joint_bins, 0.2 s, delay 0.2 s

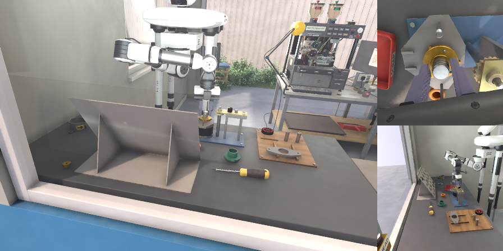R joints 31 107 -82 131 -72 84 88, 521 212 119, 0 0 -100, -20 98 0, 31. Torso joints 625. Base. Camera 1501 337 517, -89 -18 -43, -22 97 4

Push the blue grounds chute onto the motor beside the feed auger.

130 133 140 124 139 135 125 72 128 128 128 128
